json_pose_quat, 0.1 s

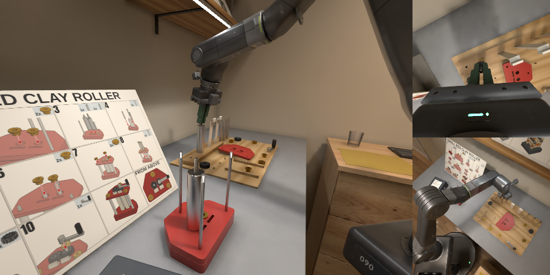R 436 -550 155, 14 -22 -97, -83 -55 0, 7. Base. Camera 561 150 291, -20 -94 -28, -98 19 4
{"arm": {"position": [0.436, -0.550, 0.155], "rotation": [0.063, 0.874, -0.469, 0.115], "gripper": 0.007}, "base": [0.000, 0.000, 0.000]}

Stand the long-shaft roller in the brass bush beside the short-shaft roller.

{"arm": {"position": [0.437, -0.550, 0.167], "gripper": 0.000}}
